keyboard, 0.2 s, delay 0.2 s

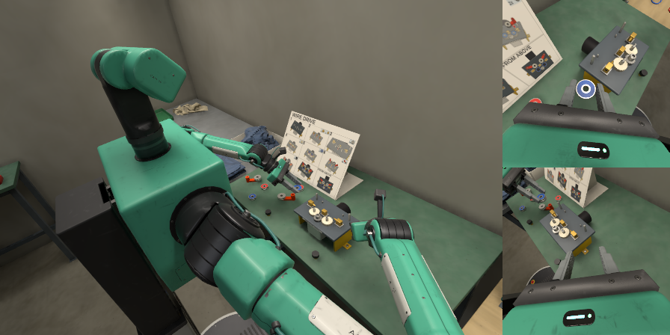R 221 654 568, 0 66 75, 100 0 0, 50. L 57 721 875, 66 68 -31, -43 1 -90, 38. Base. Camera 851, -10 56 82, 98 18 0

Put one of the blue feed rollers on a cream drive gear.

L> d16 r12 s38 e7 x9
